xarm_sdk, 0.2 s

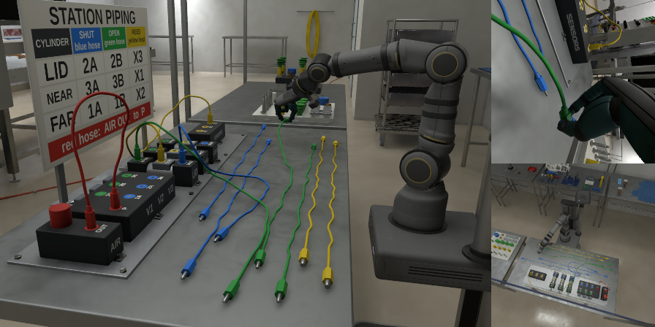R 442 -178 71, -3 -52 -86, 100 -7 1, 3, tips 14 28 104, 13 50 106, 5 37 54. Base. Camera 296 1127 357, 20 -93 -31, -98 -21 0
arm.set_servo_cartesian([441.7, -178.3, 71.4, 179.6, 31.2, 85.8])
arm.set_gripper_position(28)
arm.move_thumb(13.8, 28.4, 104.1)
arm.move_index(13.1, 49.9, 105.8)
arm.move_middle(5.1, 37.4, 53.9)
base.move(0.0, 0.0, 0.0)

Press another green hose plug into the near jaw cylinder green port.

arm.set_servo_cartesian([476.0, -140.7, 89.9, 177.3, 20.0, 81.3])
arm.set_gripper_position(0)
arm.move_thumb(14.3, 41.9, 99.6)
arm.move_index(15.5, 35.0, 100.3)
arm.move_middle(5.1, 37.8, 53.0)
base.move(0.1, 0.0, 0.0)
